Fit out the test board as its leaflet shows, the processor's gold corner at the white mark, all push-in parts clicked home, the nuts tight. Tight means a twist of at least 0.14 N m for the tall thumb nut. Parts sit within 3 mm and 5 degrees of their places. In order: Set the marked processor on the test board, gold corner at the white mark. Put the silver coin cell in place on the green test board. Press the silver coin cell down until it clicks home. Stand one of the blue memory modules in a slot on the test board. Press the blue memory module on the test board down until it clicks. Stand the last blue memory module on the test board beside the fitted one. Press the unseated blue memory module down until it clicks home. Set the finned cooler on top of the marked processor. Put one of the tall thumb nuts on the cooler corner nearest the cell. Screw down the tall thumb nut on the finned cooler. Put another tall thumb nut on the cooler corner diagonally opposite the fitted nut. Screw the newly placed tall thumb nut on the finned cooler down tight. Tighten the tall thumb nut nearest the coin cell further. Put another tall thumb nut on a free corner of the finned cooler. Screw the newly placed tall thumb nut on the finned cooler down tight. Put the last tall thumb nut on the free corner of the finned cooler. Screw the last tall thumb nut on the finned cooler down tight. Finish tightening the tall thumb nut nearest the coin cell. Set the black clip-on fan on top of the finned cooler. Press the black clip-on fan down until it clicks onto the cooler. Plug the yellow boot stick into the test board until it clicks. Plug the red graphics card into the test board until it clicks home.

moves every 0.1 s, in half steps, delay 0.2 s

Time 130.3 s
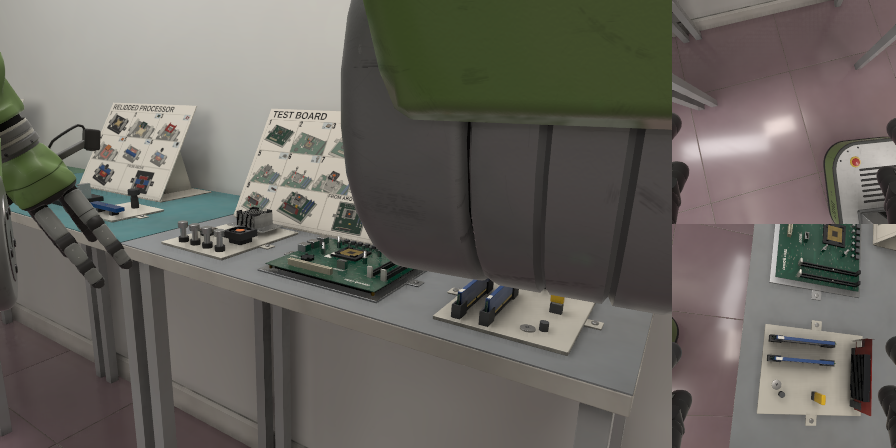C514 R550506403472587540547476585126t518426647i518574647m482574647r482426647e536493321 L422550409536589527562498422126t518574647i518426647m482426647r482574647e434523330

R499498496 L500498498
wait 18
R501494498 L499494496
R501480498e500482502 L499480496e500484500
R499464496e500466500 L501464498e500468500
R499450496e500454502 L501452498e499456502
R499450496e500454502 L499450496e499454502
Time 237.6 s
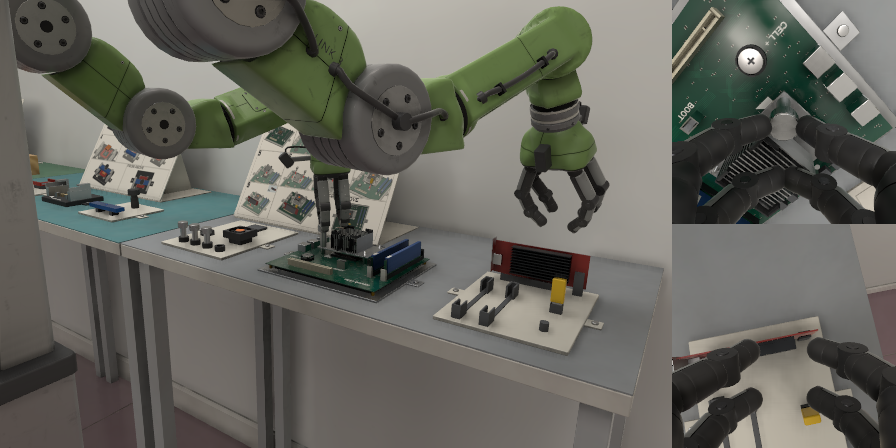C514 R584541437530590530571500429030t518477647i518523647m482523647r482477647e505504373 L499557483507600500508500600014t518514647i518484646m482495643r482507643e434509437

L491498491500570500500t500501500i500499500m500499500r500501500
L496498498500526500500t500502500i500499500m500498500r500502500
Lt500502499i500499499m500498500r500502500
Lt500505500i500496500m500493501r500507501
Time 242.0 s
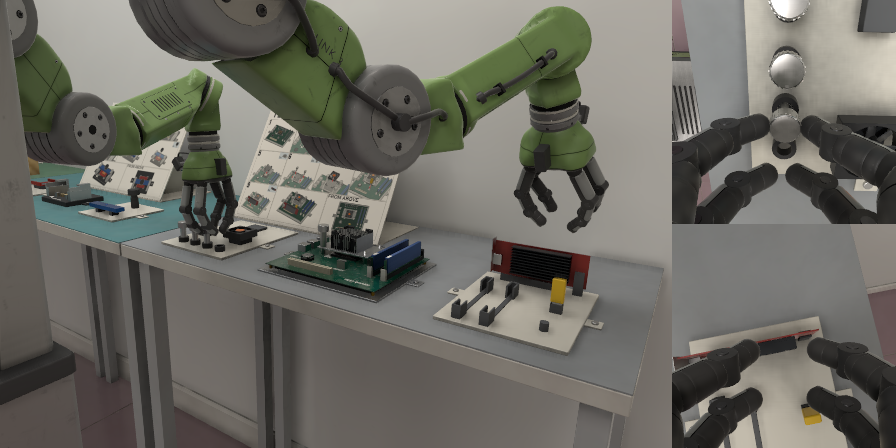C514 R584541437530590530571500429030t518477647i518523647m482523647r482477647e505504373 L440563495506600496558500582018t518518647i518483647m482490646r482508647e409511426

Lm500504501
Lt500498499i500503499m500501499r500498499
Lt500491497i500512496m500510495r500489495
Lt500485494i500520491m500518489r500480489
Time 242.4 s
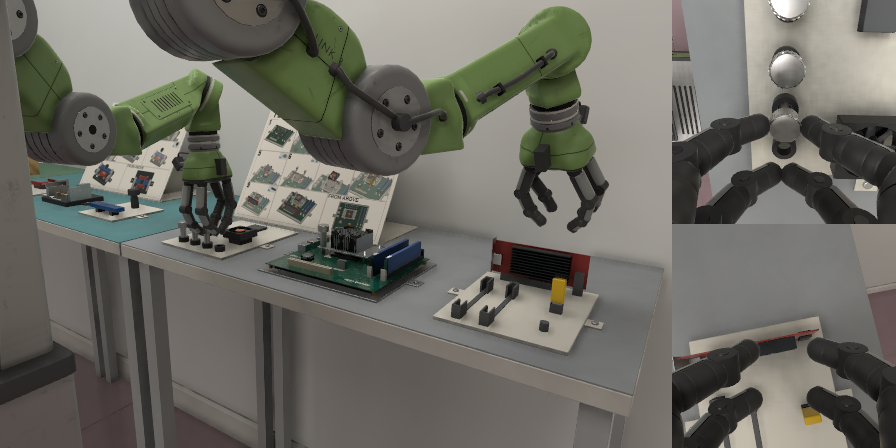C514 R584541437530590530571500429030t518477647i518523647m482523647r482477647e505504373 L440563495506600496558500582018t518517647i518483647m482492648r482506647e409511426

Lt500482492i500525488m500523486r500476485
Lm500523487r500477486
hold
Lr500477487
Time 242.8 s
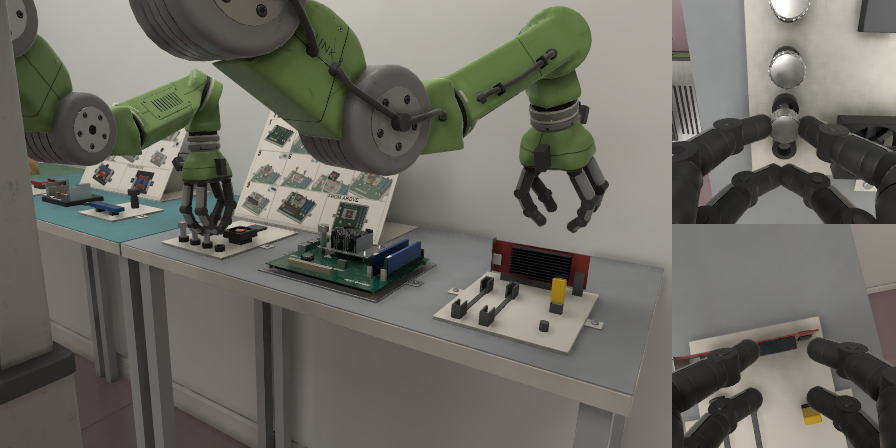C514 R584541437530590530571500429030t518477647i518523647m482523647r482477647e505504373 L440563495506600496558500582014t518515646i518485646m482493646r482504646e409511426

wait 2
L499482498
L499460498
L499436498
L505420497500494500500
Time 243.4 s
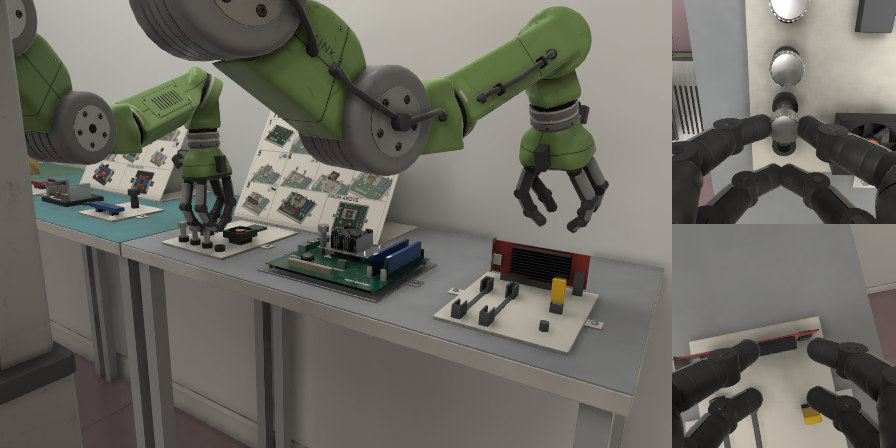C514 R584541437530590530571500429030t518477647i518523647m482523647r482477647e505504373 L440559495506600496558500582014t518515646i518485646m482493646r482504646e409510427

L534428493500470500500
L571448489500442500500
L600472485499420498500e532500524
Re501500502 L613490483499406498500e539508524
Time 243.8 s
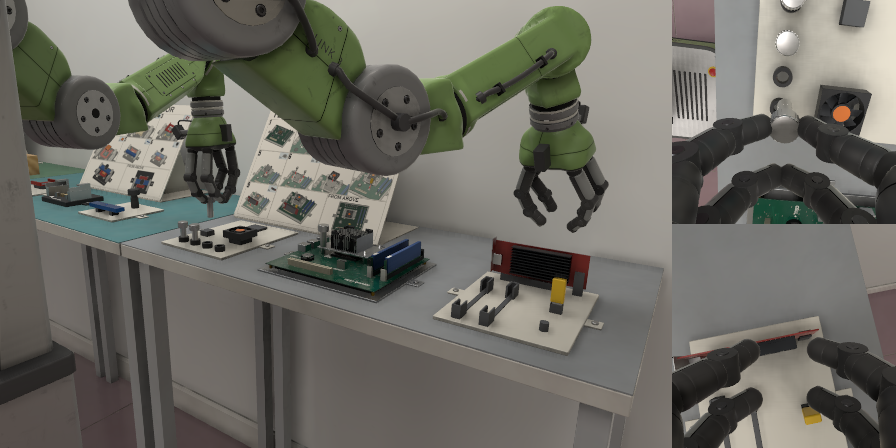C514 R583541437530590530571500429030t518477647i518523647m482523647r482477647e505504373 L444546495506600498544499590014t518515646i518485646m482493646r482504646e410506428

L619498482499400498500
L619498482499400498500
L618498480499400498500
L618498480500400497500
